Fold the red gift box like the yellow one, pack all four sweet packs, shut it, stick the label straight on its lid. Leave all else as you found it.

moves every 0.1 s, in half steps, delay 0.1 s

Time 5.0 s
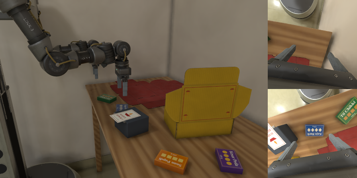C520 R486592487500600500471500596110e420545446 L432601589500600500471500596110e361553558

hold
R502498501501498498500
R510494507499492494500
R524486518498482486500
R541474532498468476500
R552462551498452466500
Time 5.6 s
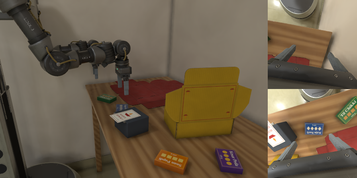C520 R488590488504600500465502594110e422545446 L432601589500600500471500596110e361553558

R556450569495438456500
R555440588494424451500
R545434608492412447500
R526434626490402443500
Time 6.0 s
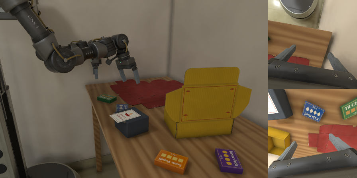C520 R499581501531595503433519572110e428542445 L432601589500600500471500596110e361553558

R500440639490396443500e554472480
R466462637496402452500e558468478
R435494621504412468500e561462478
R406530594505420486500e561458475
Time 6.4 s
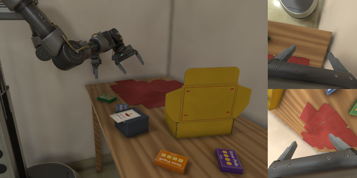C520 R500570527554579528416552516110e439537442 L432601589500600500471500596110e361553558

R388560554499426504500e562452476
R392576512493440520500e567442483
R422572475489464532500e573430492
R459560445483488537500e572420501
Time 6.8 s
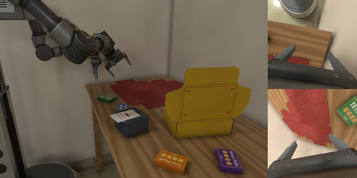C520 R480579540536578551420554474110e452527438 L432601589500600500471500596110e361553558

R488552419476502539500e566416504
R505544395467512538500e561416505
R517534379462522534500e552422504
R528522371460528528500e545426503
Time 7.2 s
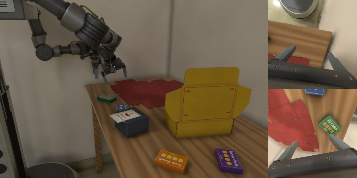C520 R475590526513591540410528466110e465511437 L432601589500600500471500596110e361552558

R534510373462532522500e537430500
R535498384465532517500e529440501
R532492399469530512500e522450501
R527490420474524508500e516462502
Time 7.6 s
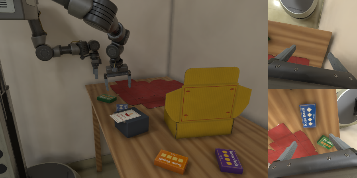C520 R481593501504599514402506480110e472498437 L432601589500600500471500596110e361553558

R519490444481518506500e510474503
R510492470490510503500e506484502
hold
hold
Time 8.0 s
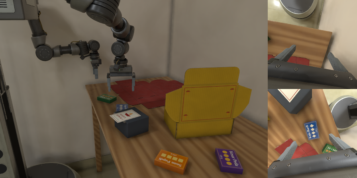C520 R485591489500600501400500493110e475492436 L432601589500600500471500596110e361553558

R500500500
hold
hold
R500506500e500508503 L500506500e500508500
R500522500e500522503 L500520500e500522500
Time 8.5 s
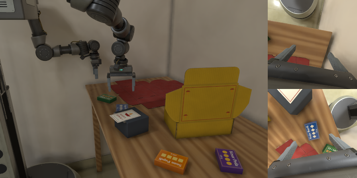C520 R485591488500600500400500493110e475492436 L432601589500600500471500596110e361552558

R500540500e500538503 L500538500e500538500
R500550500e499548502 L500550500e500546500
R500552500e499552502 L500554500e500548500
R499546502e499548502 L500546500e500546500
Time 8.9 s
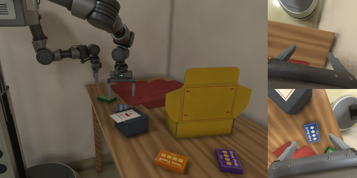C520 R485600488500600500400500493110e475499437 L432609589500600500471500596110e361559558

R499532502e503536500 L500532500e500542500
Re503518500
hold
hold
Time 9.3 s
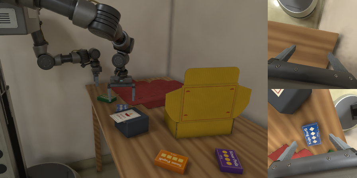C520 R485605489500600500400500493110e475506437 L432615589500600500471500596110e361567558

hold
hold
R500506500500502500494
R502536504
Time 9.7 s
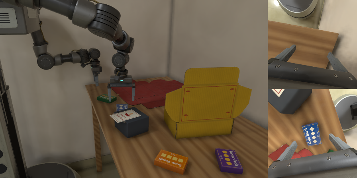C520 R485605489500600500400500493110e475506437 L432615589500600500471500596110e361566558

R504566505
R504570505499500502494
R502552504
R500530503501500498494
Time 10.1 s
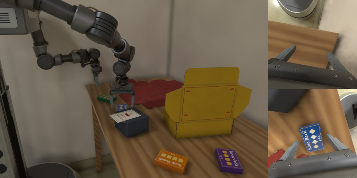C520 R486616489499600500400499494098e472512441 L432615589500600500471500596110e361566558

R498518499 L498500499
R498508499500500500494
hold
R502500501500500500494
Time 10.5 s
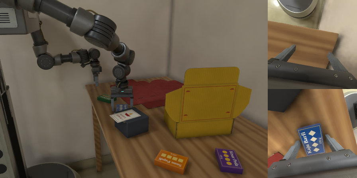C520 R485620489499600500400499494086e470515442 L431615589500600500471500596110e361566558

hold
R500500500500500500494
hold
R498500499500500500494
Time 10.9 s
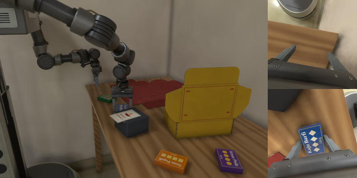C520 R486620490499600500400499494074e470515442 L432615589500600500471500596110e361566558

hold
R500500500500500500494
hold
R500500500500500500494
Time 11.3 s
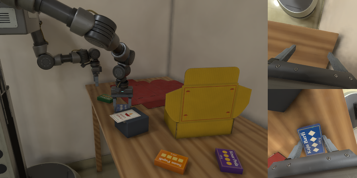C520 R485620490499600500400499494065e470515442 L432615589500600500471500596110e361566558

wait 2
R500498500
R500494500
R500482500
R500454500
R500430500
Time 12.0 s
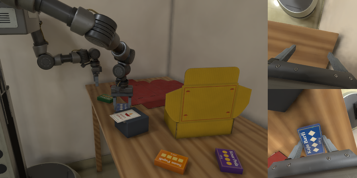C520 R486618490499600500400499494065e470514442 L432615589500600500471500596110e361566558

R501442498
R498474499
hold
R500500503
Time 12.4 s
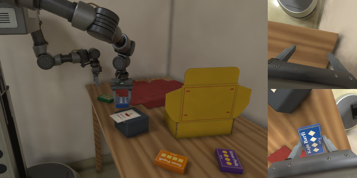C520 R485608489499600500400499494065e473509438 L432615589500600500471500596110e361566558

hold
hold
R504458471500484500500e518464466
R512422439500466500500e529432430
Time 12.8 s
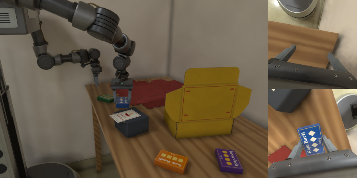C520 R485608490499600500400499493065e473509439 L432615589500600500471500596110e361566558

R524418403501450498500
R523450385500440500500
R526478373499434502500
R526492373499432502500
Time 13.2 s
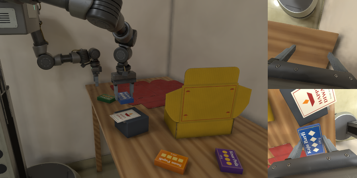C520 R490595470500600500409500458065e478497421 L432615589500600500471500596110e361566558

R526498373500432500500
R528498371500430500500e483466405
R528498371500430500500e480466413
R529498370498432499500e474472417
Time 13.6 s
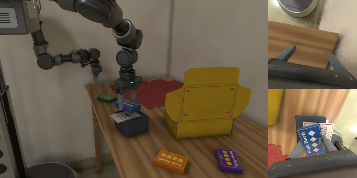C520 R495595444500600500439500421065e476491401 L432615589500600500471500596110e361566558

R526500370498432499500e473474423
R526500373500430500500e474474434
R527508376500430500500e471492439
R525524382500436500500e469514447
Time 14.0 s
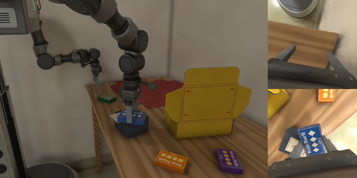C520 R501595419500600500482500402065e470485386 L432615589500600500471500596110e361566558

R517562416500454500500e483540483
R510596456500474500500e497560520
R504602488498490499500e503570537
R500586500e501562536
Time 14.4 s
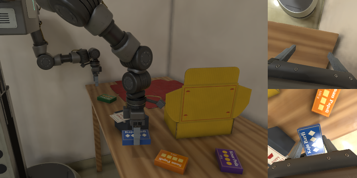C520 R504609403499600500510500400065e467492382 L432614589500600500471500596110e361567558

R499556504e500542527
R499532502501498498516e500522517
R500512500
hold
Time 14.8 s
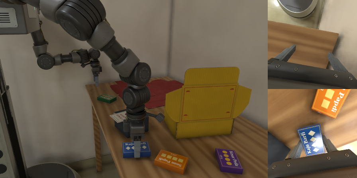C520 R504620403500600500511500401066e467501388 L432615589500600500471500596110e361566558

hold
hold
hold
hold
R500474500
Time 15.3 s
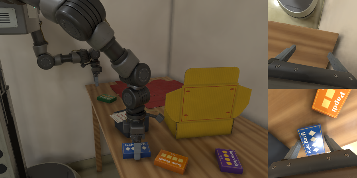C520 R504620404500600500511500401081e467501388 L432615589500600500471500596110e361566558

R500448500
R500430500
R495430506500502500510
R486426539500506503500
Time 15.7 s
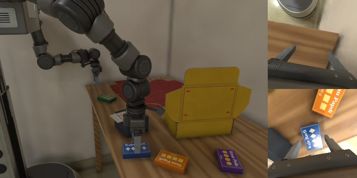C520 R504611404500600500511500401081e467495384 L432615589500600500471500596110e361566558

R473424577499512504500
R462438609501516506500
R455458621501518506500e525484541
R454478627501520506500e531496560
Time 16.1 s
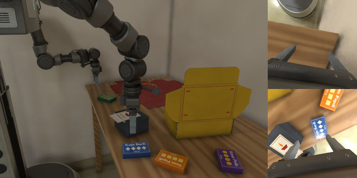C520 R499597416499600500504500400091e468487383 L432615589500600500471500596110e361566558

R455492626501520506500
R454498627502520507500
R454500627502520507500
R454500627501520506500
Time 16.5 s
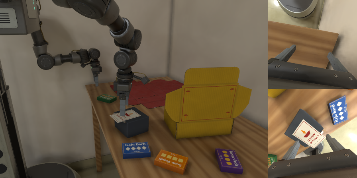C520 R490594442495600502490501401091e474488396 L432615589500600500471500596110e361567558

R454500630501520506500
R452500629501520506500
R454502627501520506500e509520603
R454508627502518504500e502524608
